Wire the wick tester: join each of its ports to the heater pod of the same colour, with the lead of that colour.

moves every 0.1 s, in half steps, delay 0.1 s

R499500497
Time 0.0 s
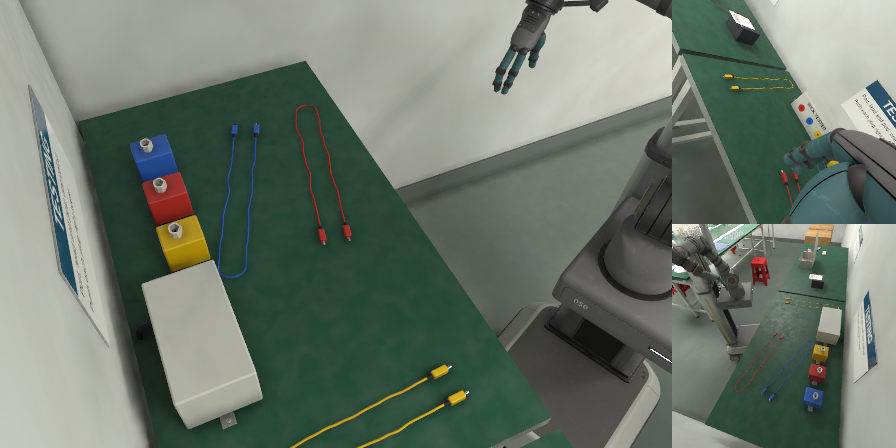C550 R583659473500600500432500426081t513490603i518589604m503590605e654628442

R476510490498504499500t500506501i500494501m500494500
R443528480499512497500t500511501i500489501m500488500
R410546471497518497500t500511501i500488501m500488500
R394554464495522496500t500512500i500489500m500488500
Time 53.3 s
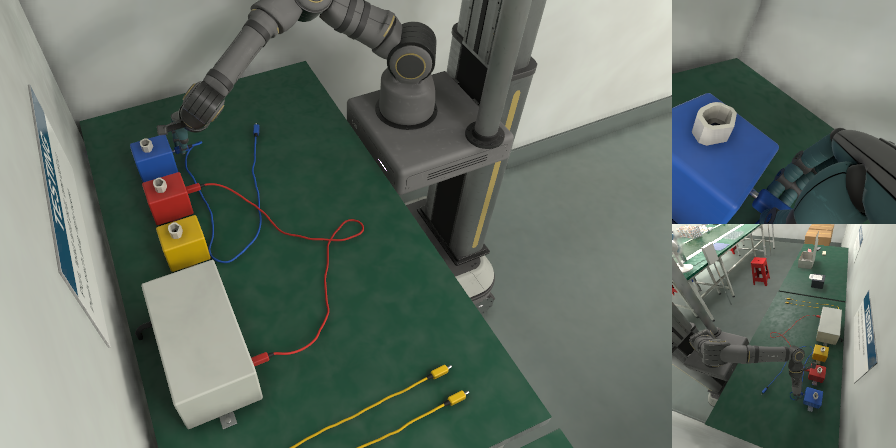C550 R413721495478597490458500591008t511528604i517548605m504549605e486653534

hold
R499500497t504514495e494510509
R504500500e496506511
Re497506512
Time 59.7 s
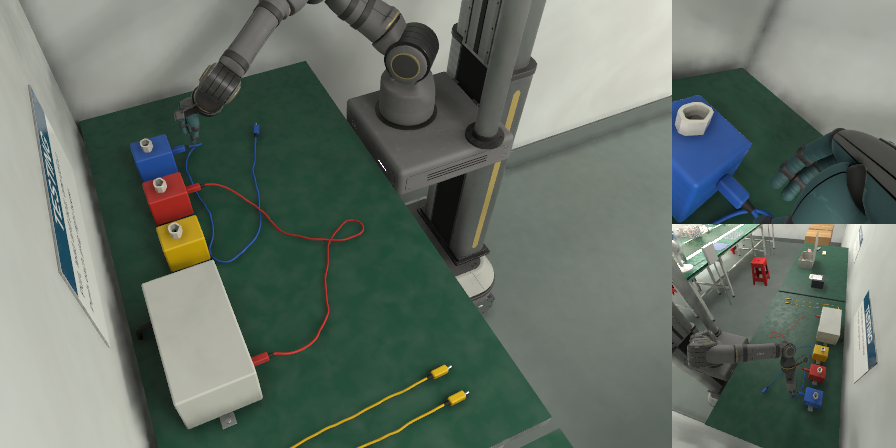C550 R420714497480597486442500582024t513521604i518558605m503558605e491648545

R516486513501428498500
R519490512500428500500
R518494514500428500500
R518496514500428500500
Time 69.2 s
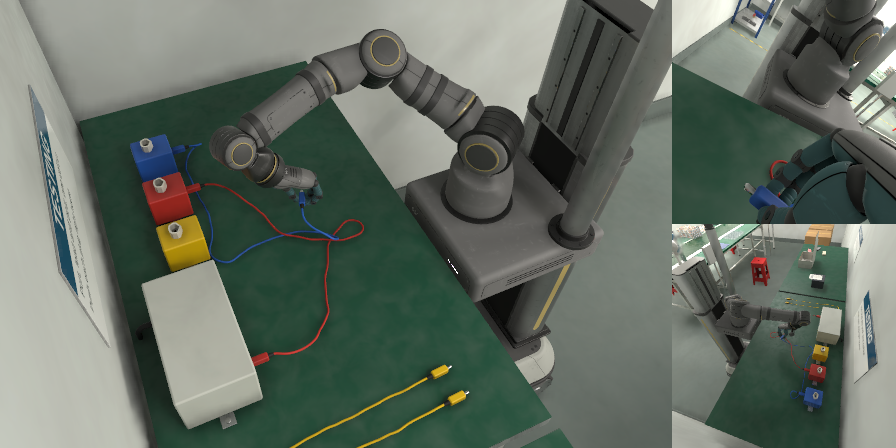C550 R485712447499598518600500505008t513528604i518549605m504549605e520656482

hold
hold
hold
hold
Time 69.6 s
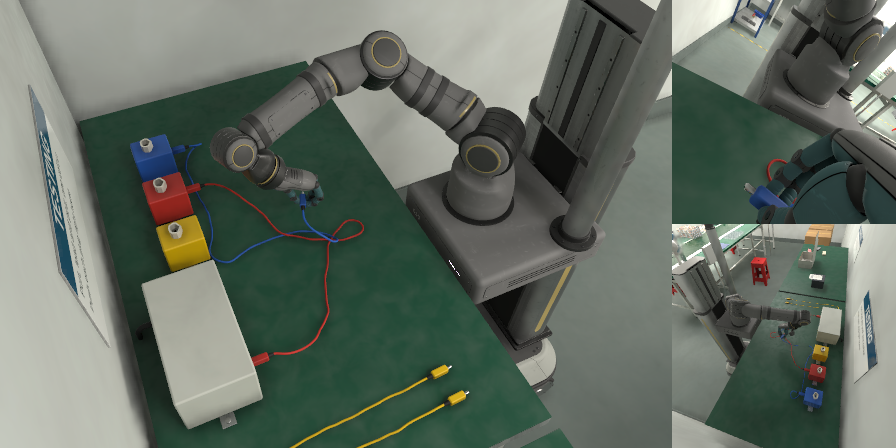C550 R485713447499598518600500505008t513528604i518549605m504549605e521656480

hold
R498500488500524500500
R496500477500546500500
R495502468500566500500
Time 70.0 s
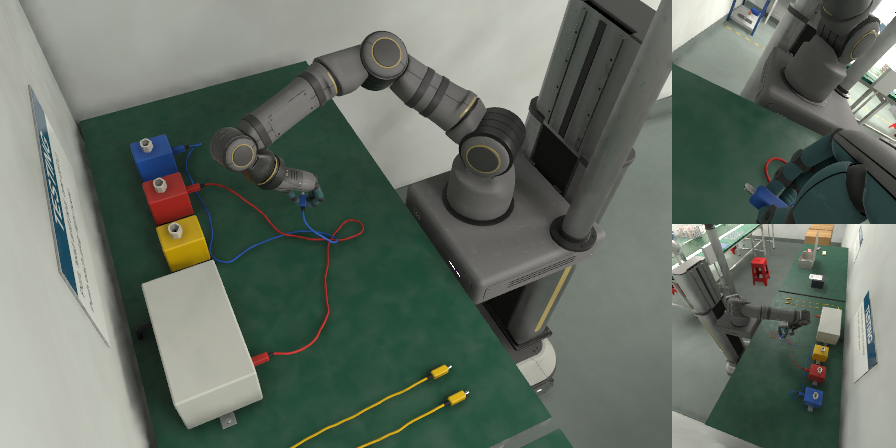C550 R485713446500598518600500499008t513528604i518549605m504549605e521656480

R495502464502572501500t503515495i499491497
R495502464503574499500
R495502464501574498500
R494502465501574498500e513490516
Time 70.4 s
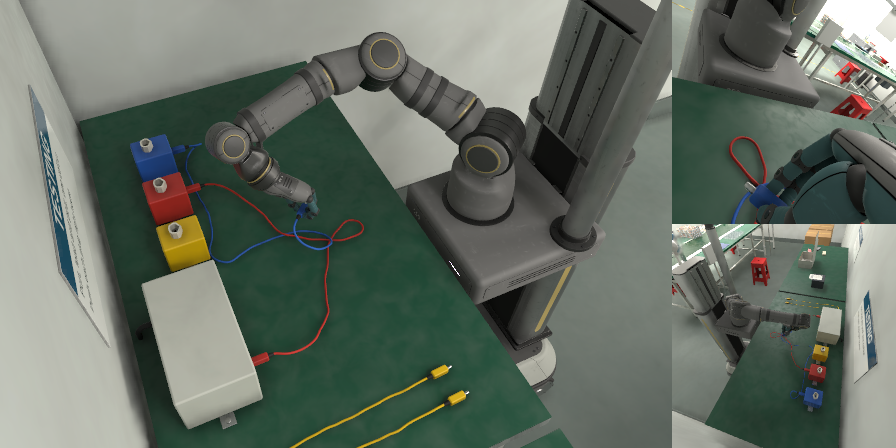C550 R484713440507598518592500460008t514529604i518549605m504549605e520657481

R494502465500574500500
R495500464500574500500
R495500464500574500500
R494500465500574500500
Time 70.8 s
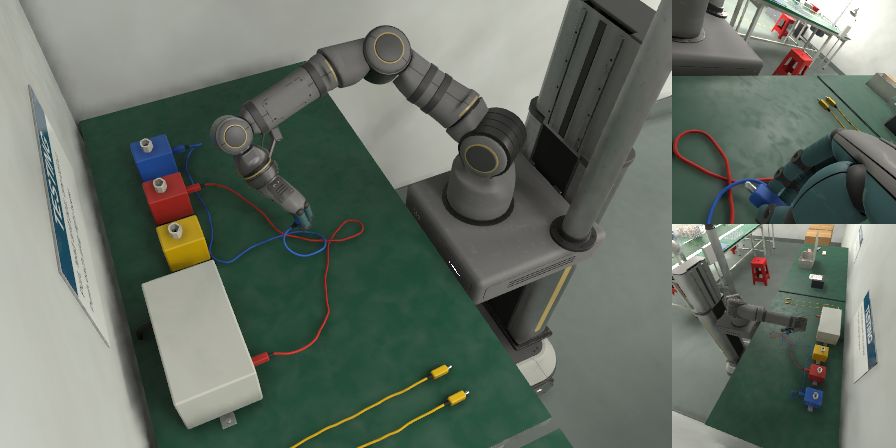C550 R484713434514598514567500426008t514529604i518549605m504549605e523655484

R494502465500574500500
R496502466500574500500
R496502466498572499500e540460514
R496502466498572499500e542458508
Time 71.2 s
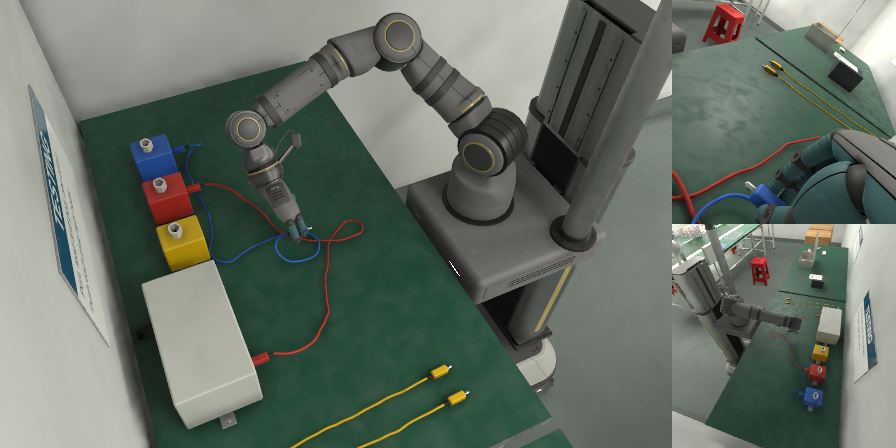C550 R483714428519598507531501405008t514529604i518549605m504549605e527651488

R496502466499574497500
R497502464501574498500
R496500466500574500500
R496500466500574500500
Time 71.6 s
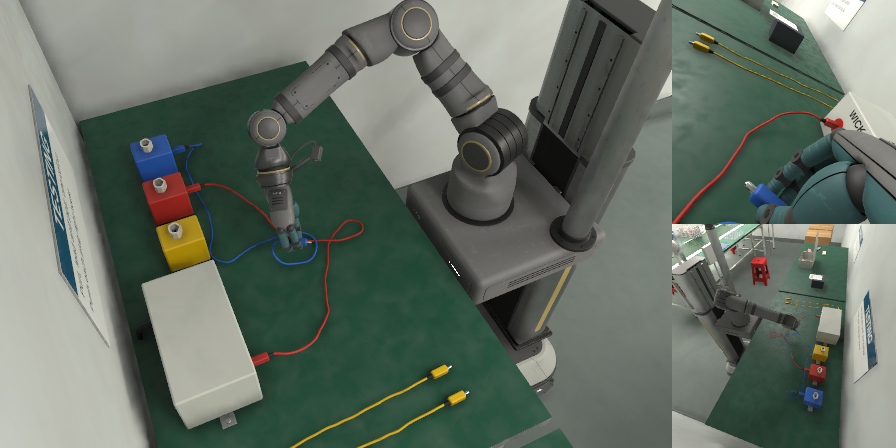C550 R483714422521598498490501400008t514529604i518549605m504549605e534644489

R496500466498574499500
R497502464498574499500t500514495i499489496
R497502464498572499500
R499502465500572500500
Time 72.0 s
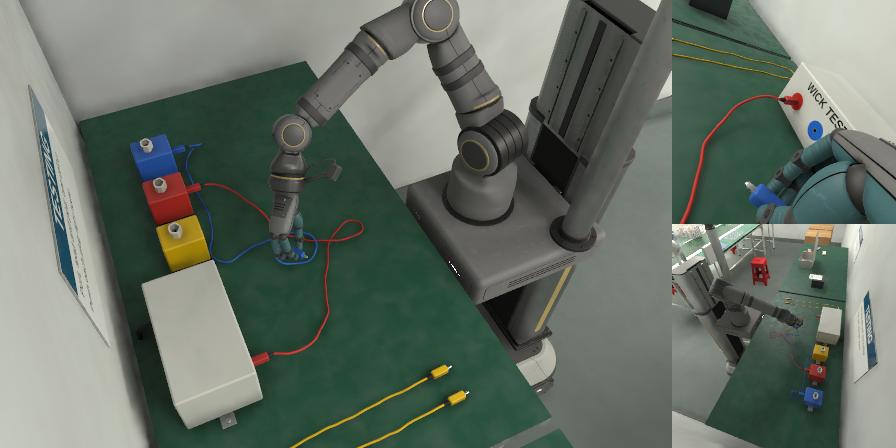C550 R482714416519598489450500413008t514529604i518549605m504549605e542637486

R499502465500572500500
R499504465500574500500
R499504465500572500500
R497502469500566500500
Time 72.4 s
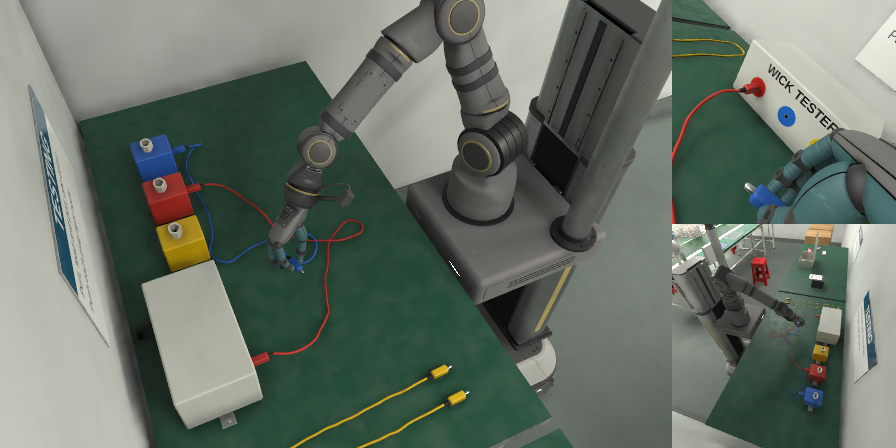C550 R482715410514598483420501440008t514529604i518549605m504549605e549629475

R498498473499560502500
R499498476497552501500
R500496478497544501500e519492462
R499498480498536499500e505498483
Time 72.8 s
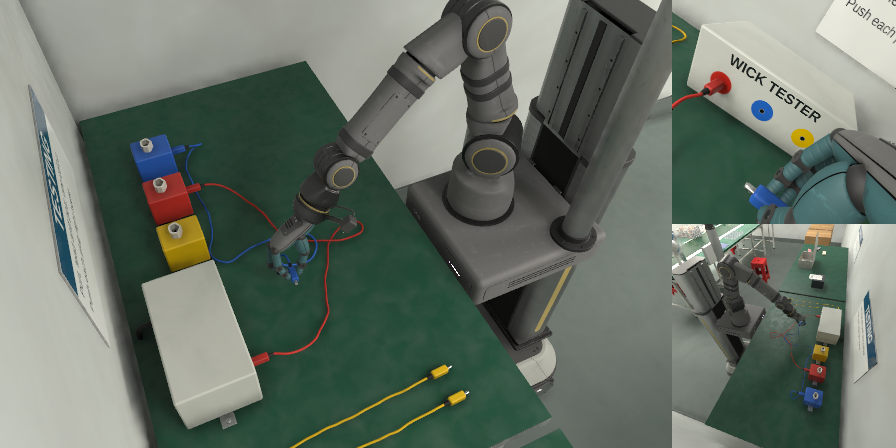C550 R482715405507598479405501470008t514529604i518549605m504549605e556625460

R498498484498534499500e500500489
R496498483498532499500e500502485
R497500486499534502500e498502484
R497500480499544502500e490504483
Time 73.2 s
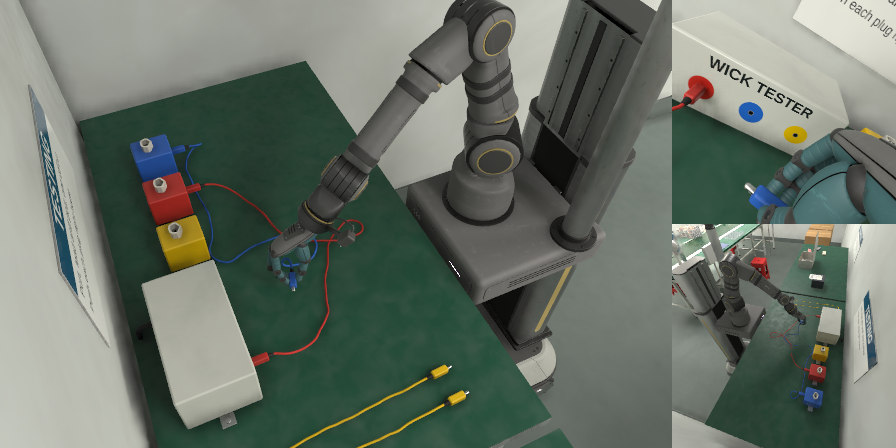C550 R482715402504597477401501488008t513529604i518549605m504549605e557624457

R495502474499558502500e475508482
R492502467499568502500e458516481
R491504464499572502500e442524479
R491504464497574501500e429534478
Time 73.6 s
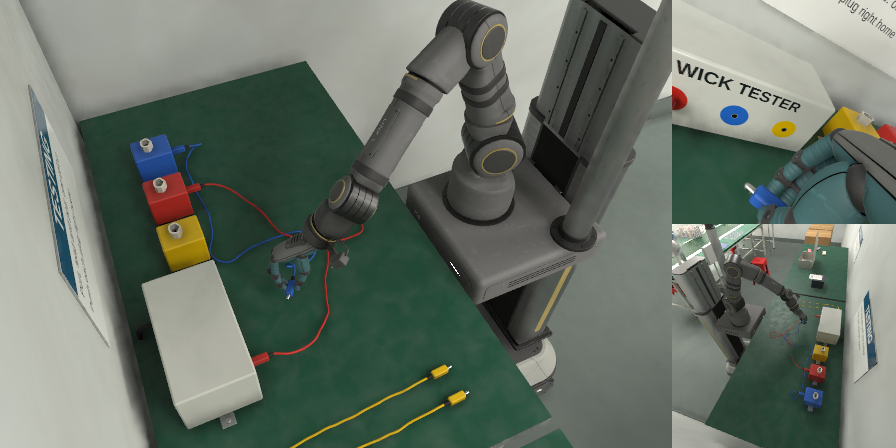C550 R481716398496597478402501519008t513529604i518549605m504549605e554625454

R491506464497574501500e420544473
R488508465497574501500e408558472
R487510467499574502500e399576473
R484512470499574502500e390596474
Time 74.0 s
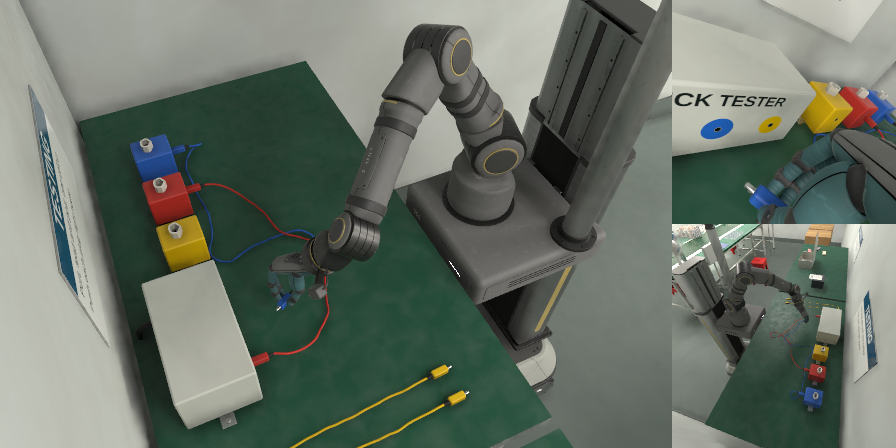C550 R479717392487597480418501557008t513529604i518549605m504549605e541632450

R481514471499572502500e390618474
R474518474499564502500e394638475
R468522479500554500500e407652478
R472520489500536500500e439616485
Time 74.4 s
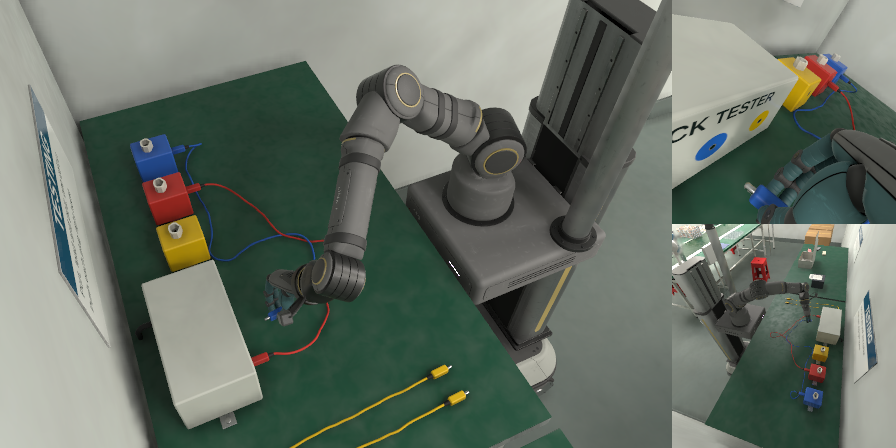C550 R476719387480597485443501582008t513529604i518549605m504549605e524649446

Re469568492
hold
hold
hold
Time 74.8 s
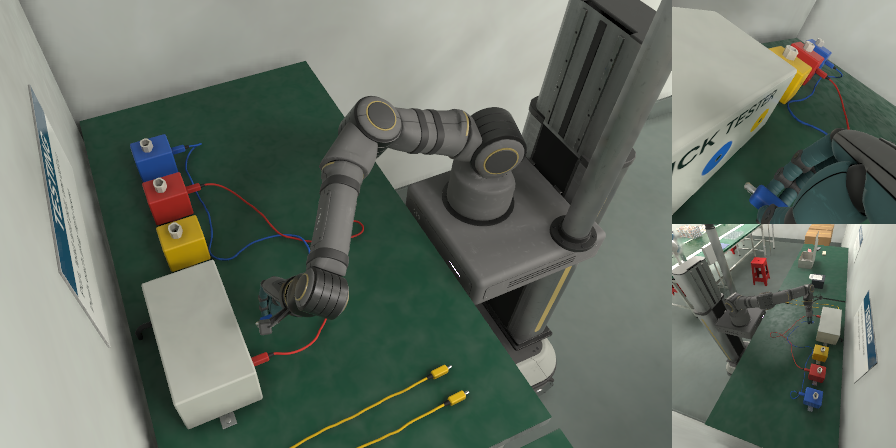C550 R473721386478597489456501590008t513529604i518549605m504549605e516664444

R499498502
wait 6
R484498496499502502500e489534496
R471498491501502503500e479578494
R467500491e476600495
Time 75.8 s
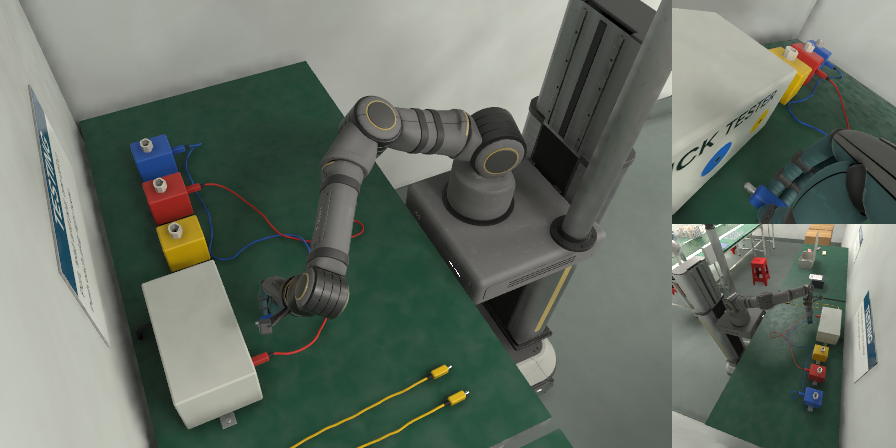C550 R472721386477597489456500590008t513529604i518549605m504549605e516665444

R475502497e481590493
R486500503499502502500e489558496
hold
hold
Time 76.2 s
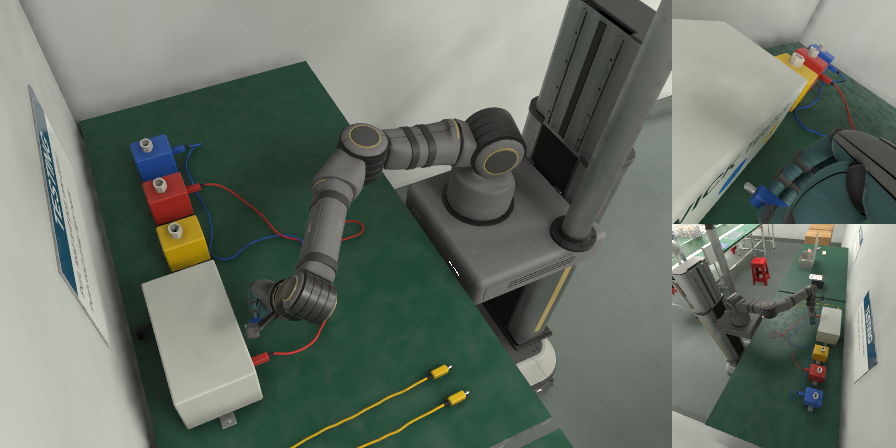C550 R468721385477597489457500590008t513529604i518549605m504549605e512679443

hold
R500500500
hold
R504500501
R512498507
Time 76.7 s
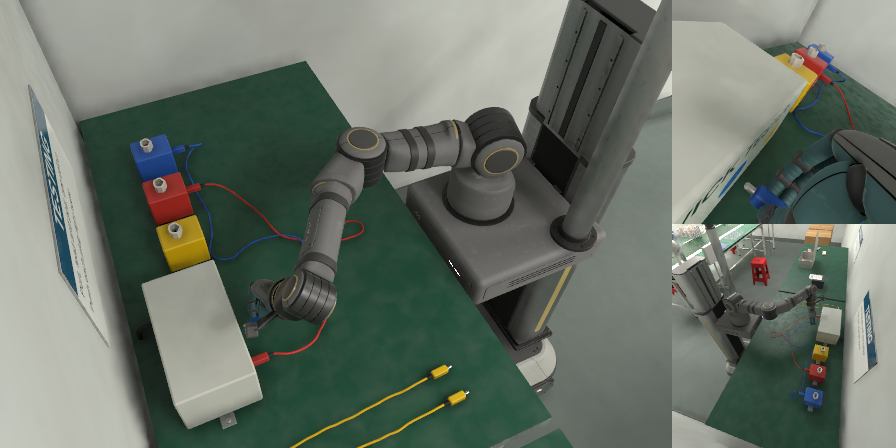C550 R467721385476597489457500591008t513529604i518549605m504549605e512680443

R523498513e497486518
R532498517e497476523
R536498518e499468523
R536500518e500470522
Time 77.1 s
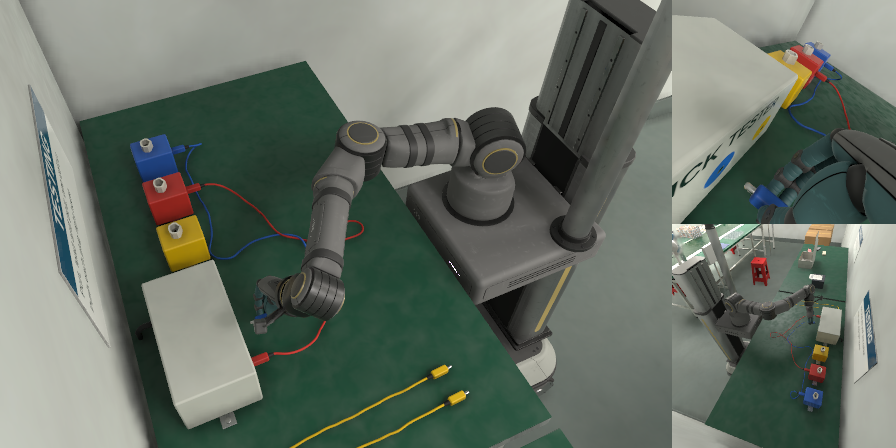C550 R471721387476596489457500590008t513529604i518549605m504549605e512679445

R528500516
hold
hold
hold
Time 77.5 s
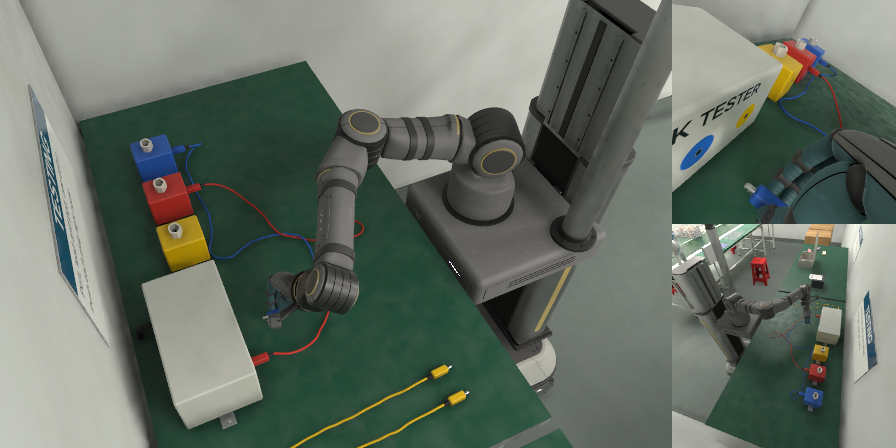C550 R475721389476596489457500590008t513529604i518549605m504549605e512675449

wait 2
R478500489501500498500e507488483
R458498475e511488461
R449498471e505532461
R462498481e499550476
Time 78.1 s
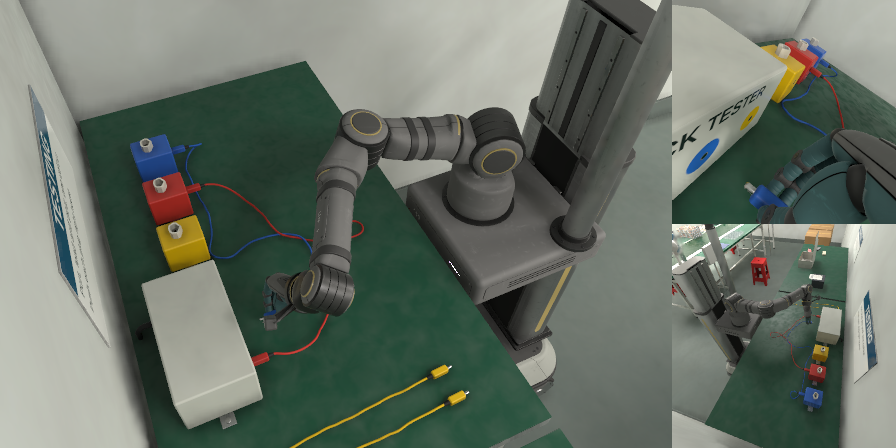C550 R473721387477597489458500591008t513529604i518549605m504549605e512674446

hold
hold
hold
hold
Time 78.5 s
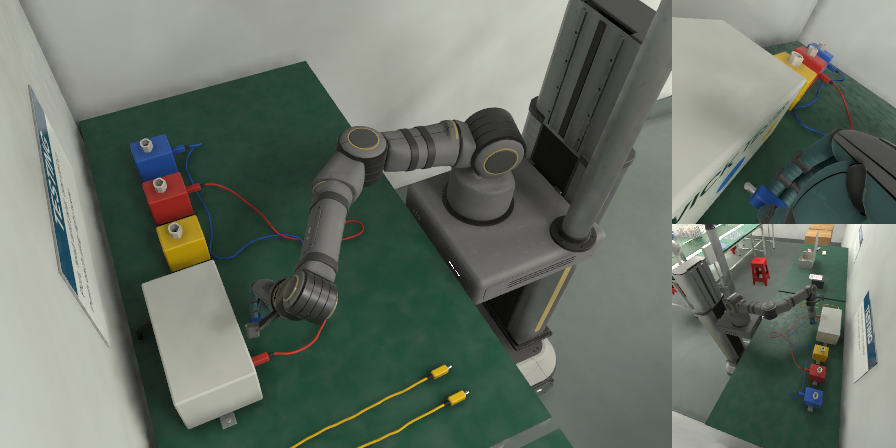C550 R468721385477597489457500590008t513529604i518549605m504549605e512680443

R507500505
R518498509
R529498514e497484523
R535498516e498474521
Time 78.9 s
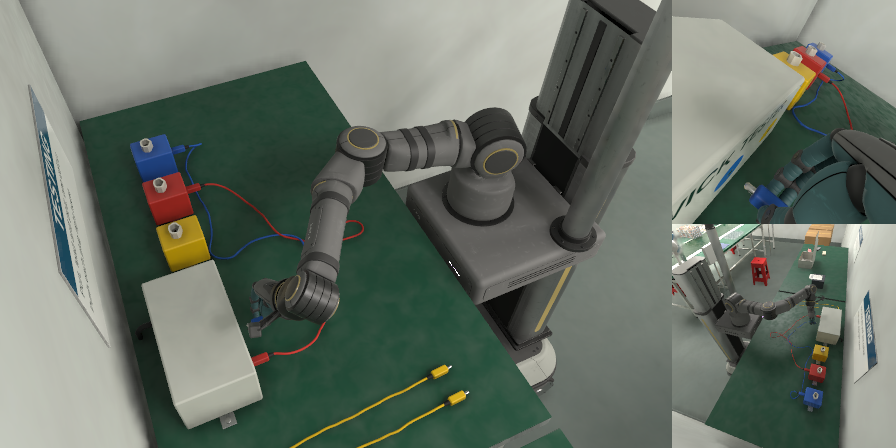C550 R469721385477597489457500590008t513529604i518549605m504549605e512680444

R534498518e499470523
R532500517e500476522
R523500513
hold
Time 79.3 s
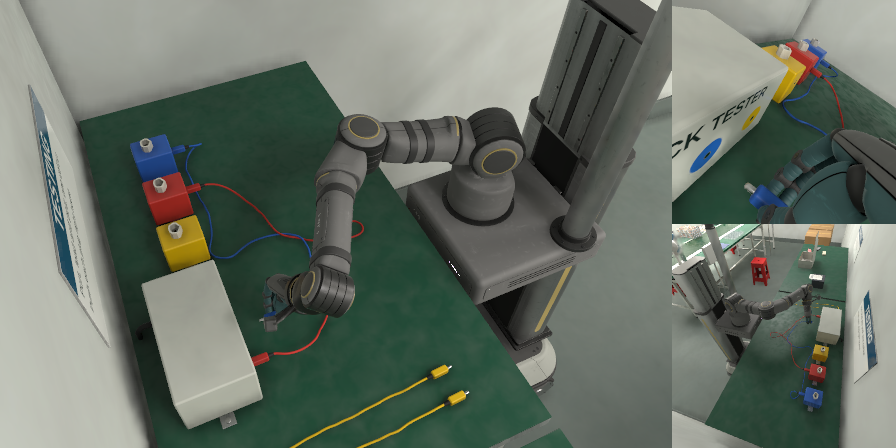C550 R475721388477597489457500590008t513529604i518549605m504549605e512676448

hold
hold
hold
R476500490e506486485
R454498480498500499500e510482470
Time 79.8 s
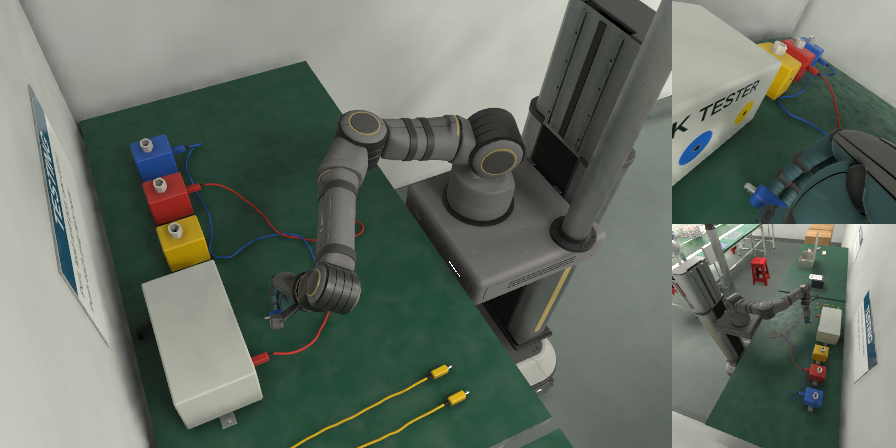C550 R476721389477597489457500590008t513529604i518549605m504549605e512675448

R443498475e506510464
R456498480e500540474
R473500492e496542488
Re497526497
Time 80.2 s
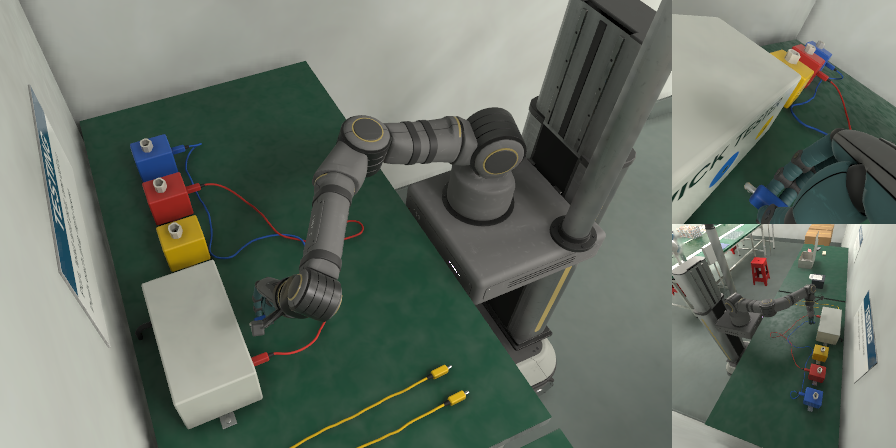C550 R470721385477597489457500590008t513529604i518549605m504549605e513676444

hold
hold
hold
hold
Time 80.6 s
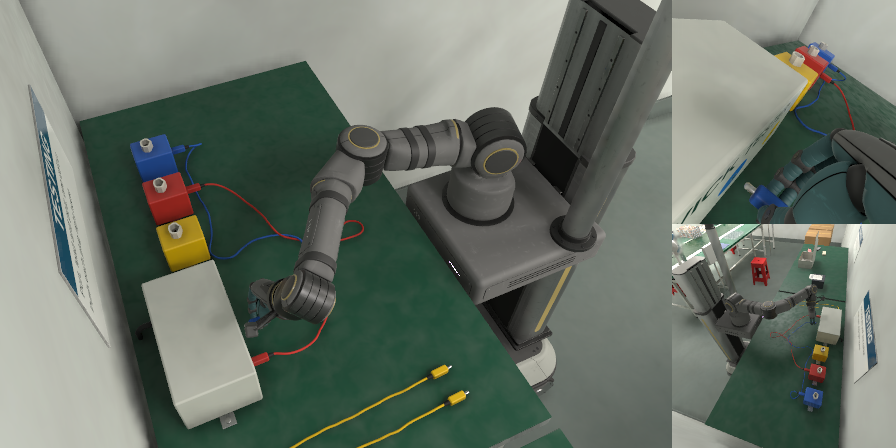C550 R468721385477597489457500590008t513529604i518549605m504549605e512679443

R499498504 B500501500
R497498507 B500503500
R496498511 B500505500
R494500515 B500507500
R492500520 B500509500
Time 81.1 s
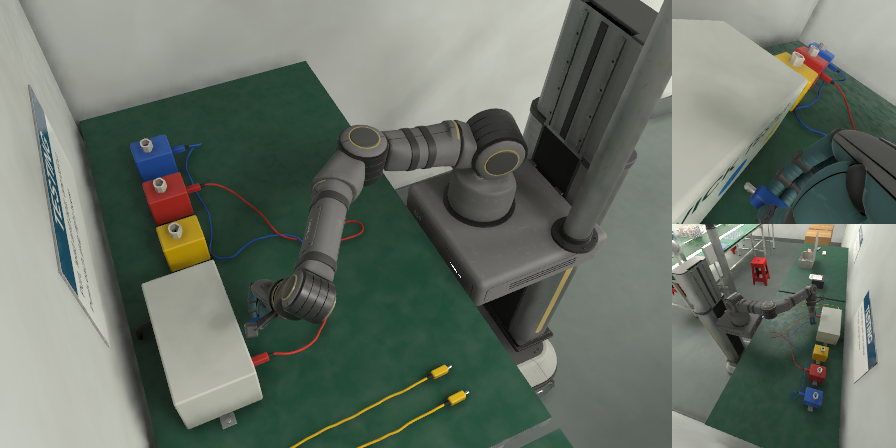C550 R468721385477597489457501590008t513529604i518549605m504549605e512679443

R490500526 B500511500
R486498529 B500513500
R486498531 B500515500
R484498535 B500516500
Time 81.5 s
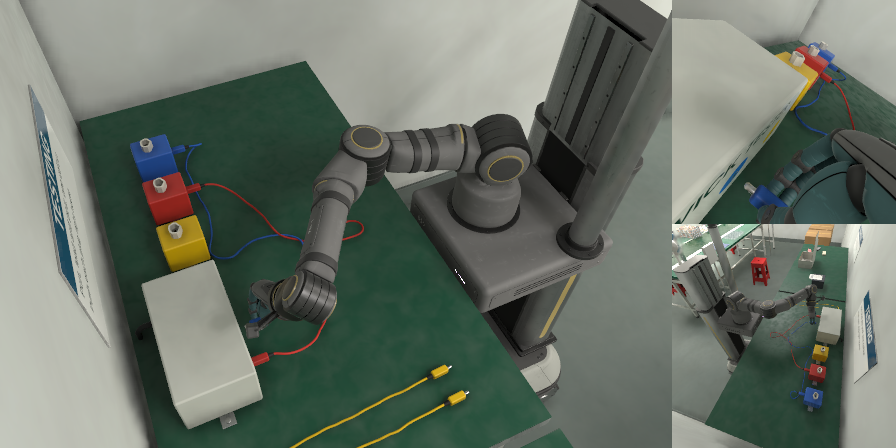C550 R468721385477597489457501590008t513529604i518549605m504549605e513679443

R483500536 B500516500
R483500538 B500516500
R483498538 B500517500
R483498538 B500517500
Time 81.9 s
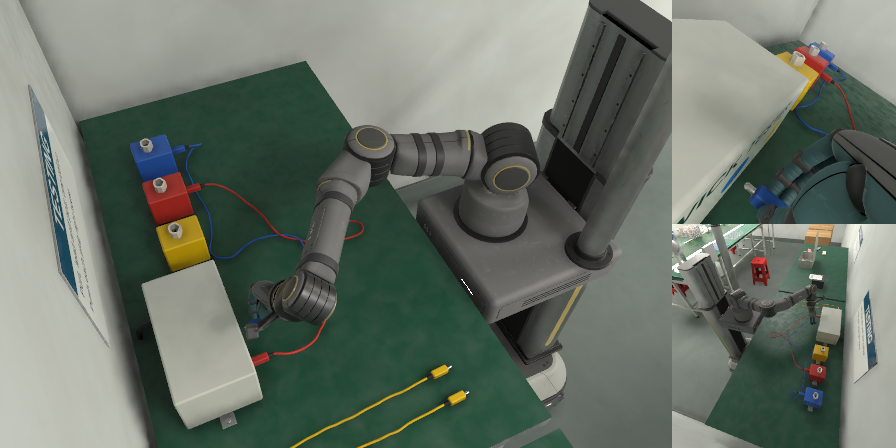C550 R468721384477597489457501590008t513529604i518549605m504549605e515678442

R483498538 B500517500
R483500538 B500516500
R483500536e498508532 B500515500
R487500533e499504525 B500514500
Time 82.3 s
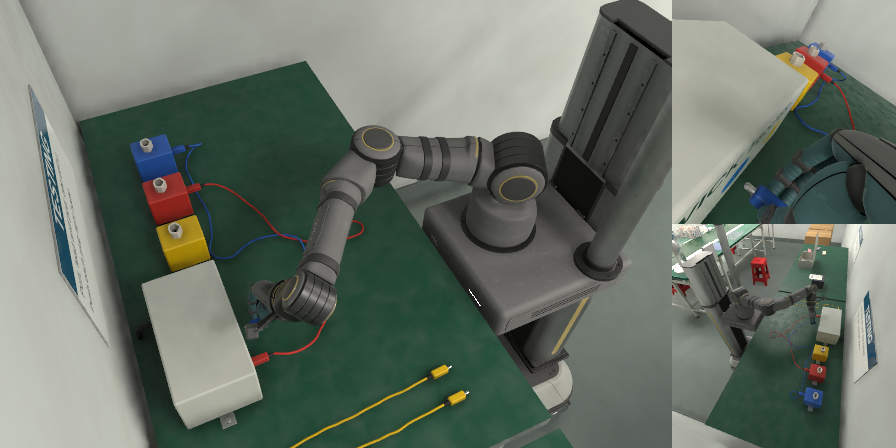C550 R468721384477597489457500590008t513529604i518549605m504549605e518677441

R488500530e499504523 B500512500
R490498526500502500500 B500511501
R489498522 B500509501
R491498518 B500507500
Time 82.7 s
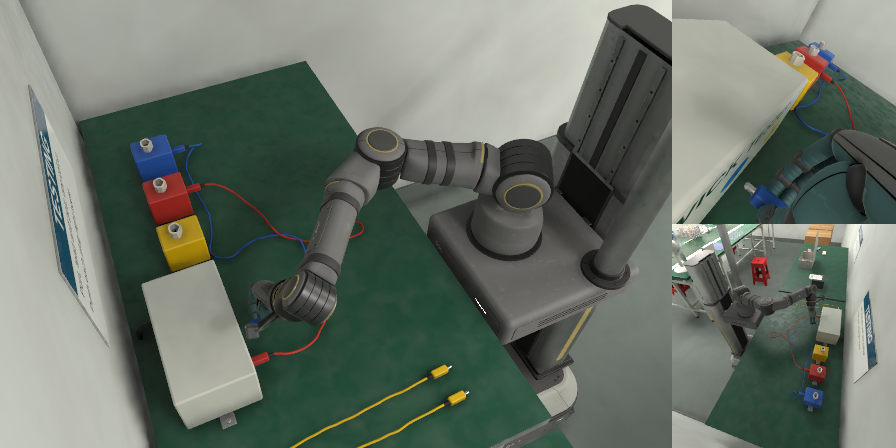C550 R468721384477597489458501591008t513529604i518549605m504549605e520678440

R494500515 B500505499
hold
hold
hold
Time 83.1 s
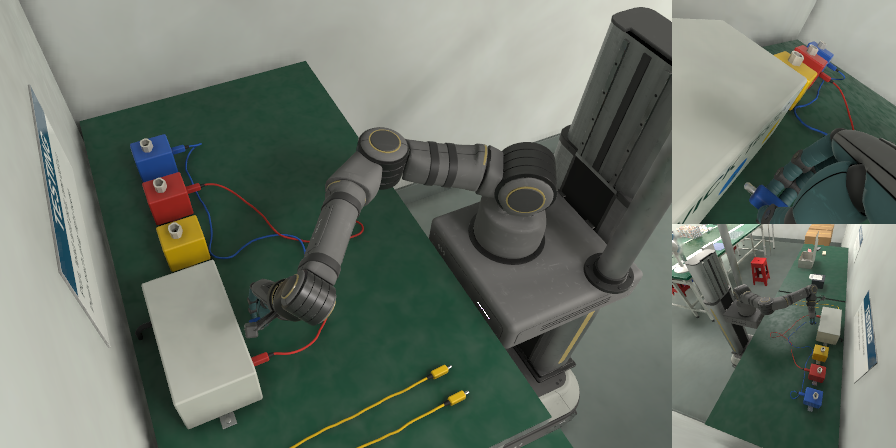C550 R468721385477597489458501591008t513529604i518549605m504549605e521678440

R497500501
R494498498e501486492
R491498496e502484490
R489498496e503480488
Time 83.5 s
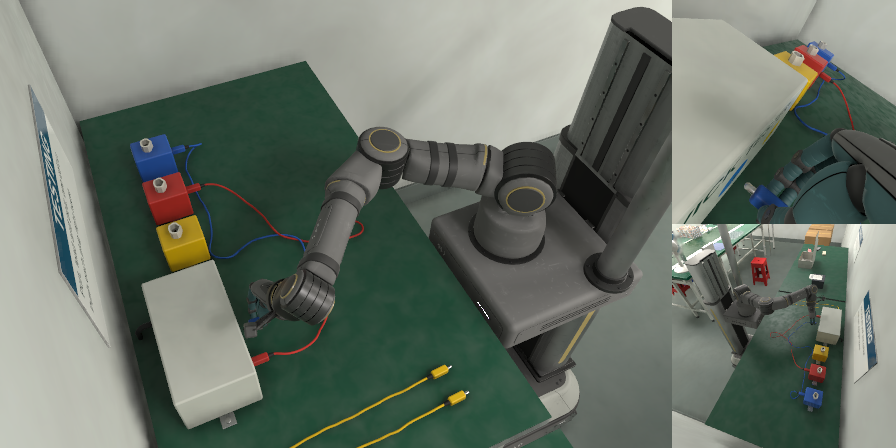C550 R467721385477597489458500591008t513529604i518549605m504549605e521678440

R487500495e503484488
R487500495e503486488
R487500495e501486486
R487498495e503484486
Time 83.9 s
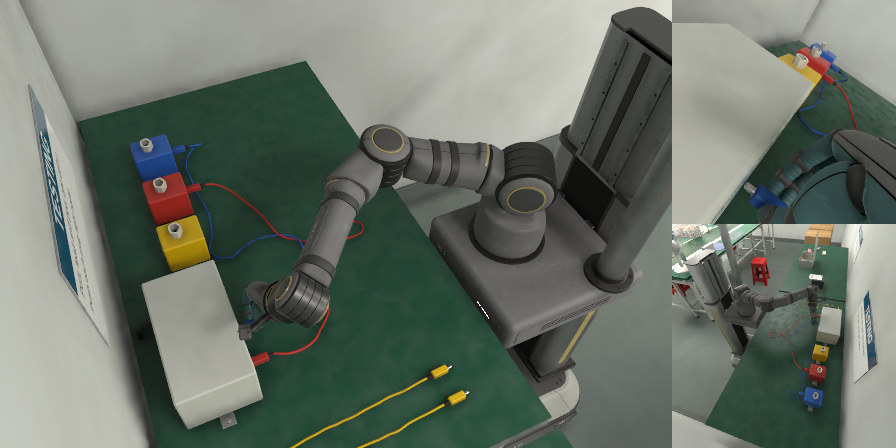C550 R465721384477597489458501591008t513529604i518549605m504549605e521675438

R487498495e503484486
R487498495e503486486
R487498495e503486486
Re503488488
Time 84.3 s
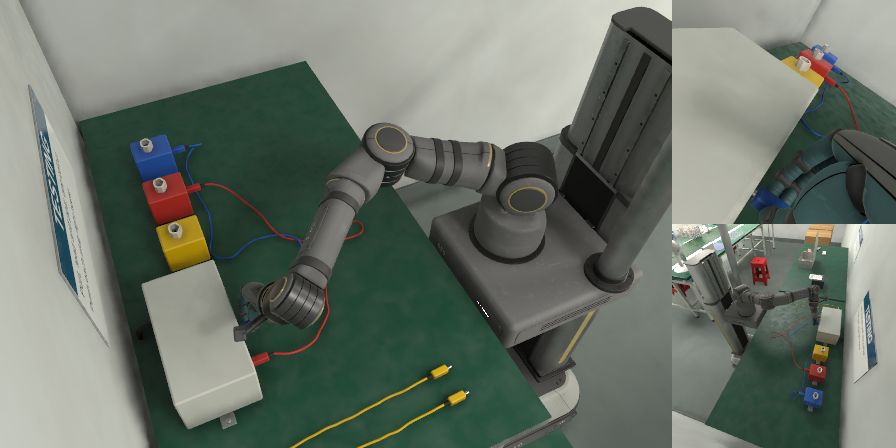C550 R464721383477597489458500591008t512529604i518549605m504550605e522672436

R496498499
R504500501e504484501
Rt505514496
R504500501
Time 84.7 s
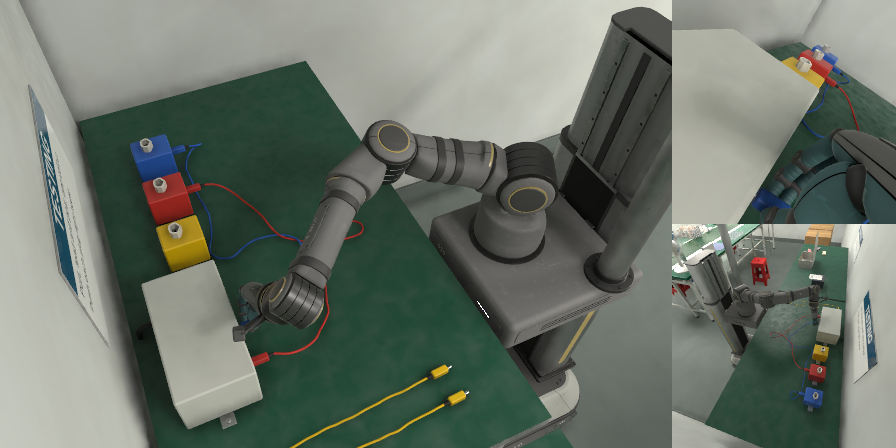C550 R464721383477597489458501591008t511529604i518549605m504550605e522670435

hold
hold
hold
R500498500t502508498i500495498m500497499
Rt499500500i499500500m500500501e502490494
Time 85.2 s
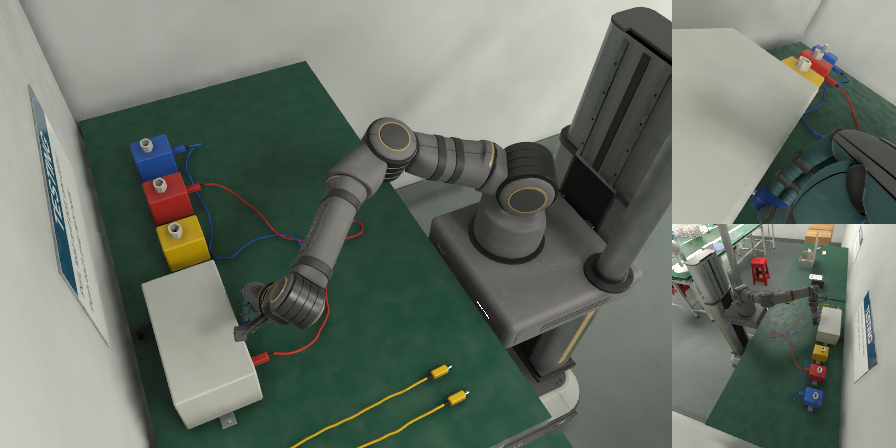C550 R464721383477597489458501591008t513528604i518549605m504549605e523669436

Rt500499500i500501500m500501500
Rt500499500i500502500m500502500e505482493
R502498501t500498500i500502500m500502500
R506498502t500497500i500503500m500503500e507480498
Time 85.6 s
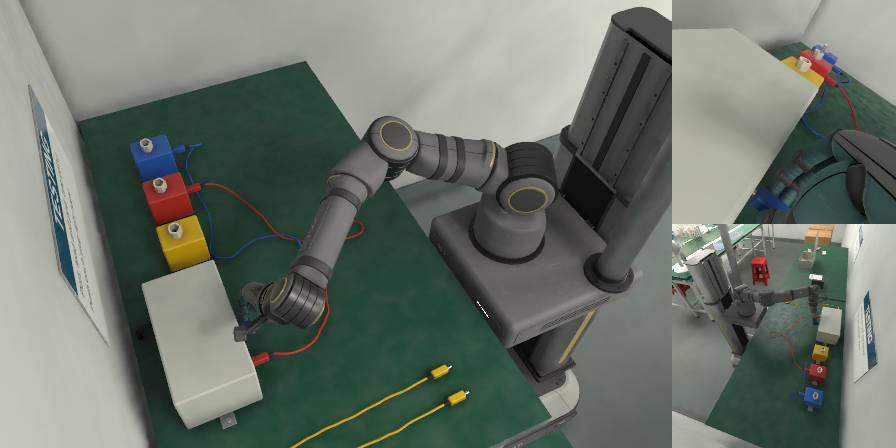C550 R464721383477597489458501591012t512526605i518551605m504551605e523667435

R516500508501500498500e509476504
R527502513i500503500
R533504515t501499500m500501500
R529504514501502498500m500501500
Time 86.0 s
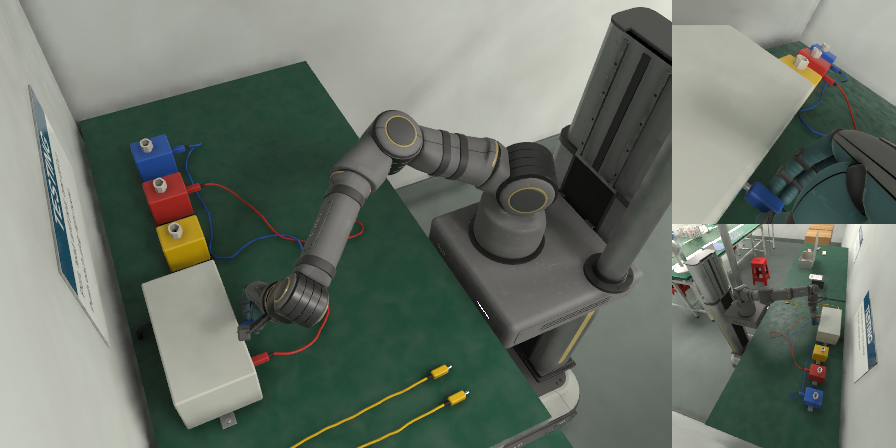C550 R466721384477597489458500591017t512524605i518554605m504554605e524664436

R518502509
R509500506
hold
hold
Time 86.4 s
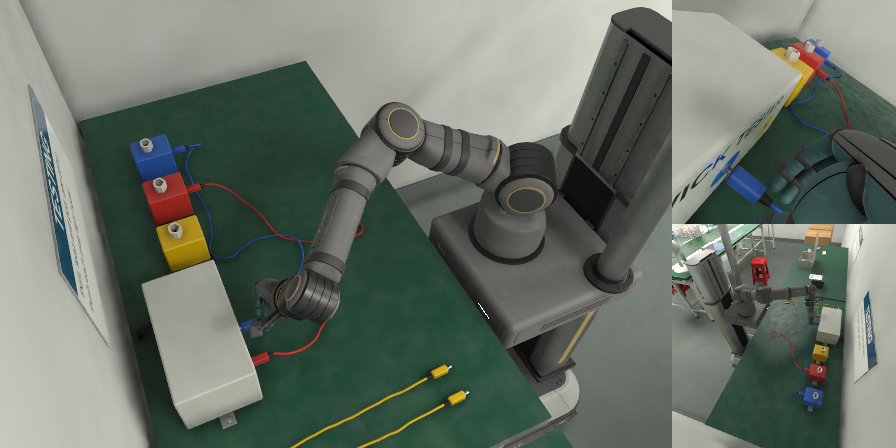C550 R470722386478597490459500591019t513524605i518555605m504555605e525662438

hold
R500502500t500506500i500495500m500495500
R500502500502498501500
Rt500506500i500494500m500495500
R500502500t500506500i500494500m500495500
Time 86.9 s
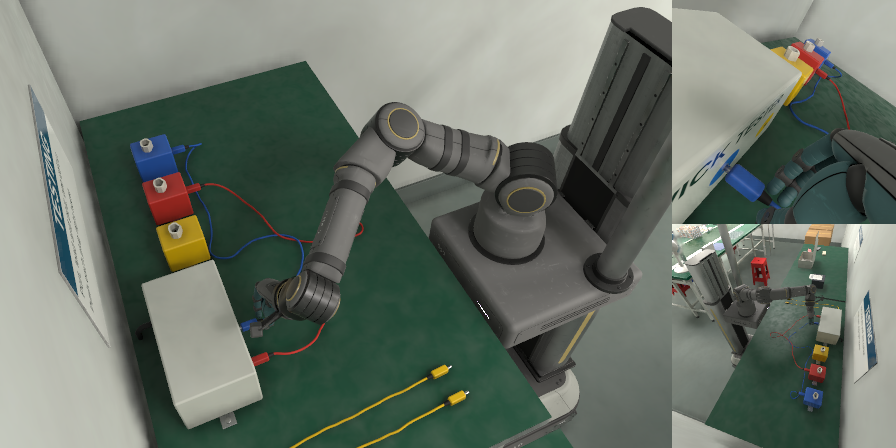C550 R470722386478597490458500591010t513528605i518551606m504551605e525662438

Rt500505500i500494500m500495500
Rt500505500i500494500m500495500
Rt500501499i500499499m500495499
R498498499t500501499m500494500
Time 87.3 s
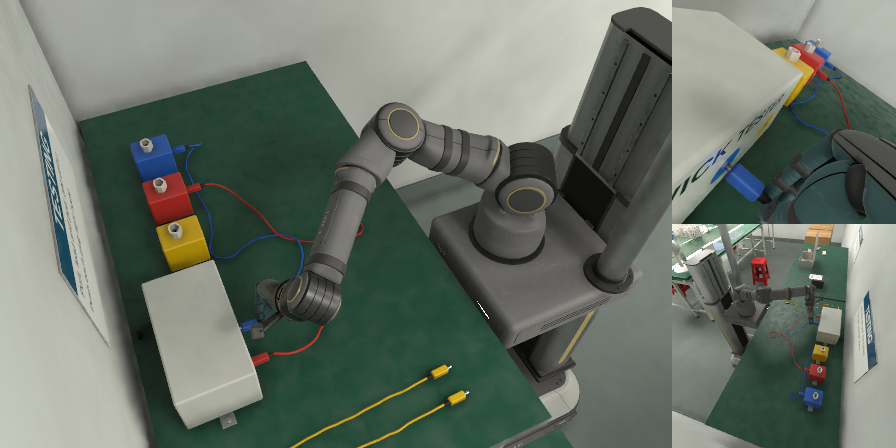C550 R470722386478597490458499591003t513531605i518547607m504546606e525662438

R498496499
R498494499m500494499
R496496499t501507498i499496499m500498498
R493498497t501514496i499493498m500497497
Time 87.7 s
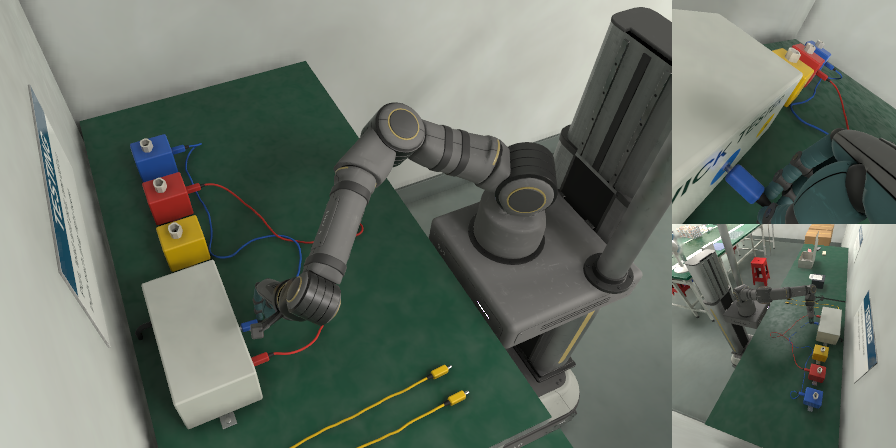C550 R470722385478597490458499591003t512529605i518547605m504542606e525662438

R489500496t502519493i499490496m500496496
R485500494t503521492i499488495m500494497
R483500493t503522490i499487494m500493496
R481500493t504524489i500485493m501492496
